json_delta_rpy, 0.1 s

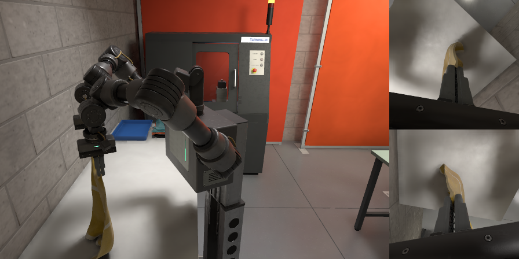R 465 -125 462, 0 0 -100, -100 1 0, 4. L 465 125 462, 0 0 -100, 100 0 0, 1. Base. Camera 513 936 934, -40 -83 -39, -90 43 1

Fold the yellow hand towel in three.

{"right": {"grip": 0.01}, "left": {"grip": 0.00}}
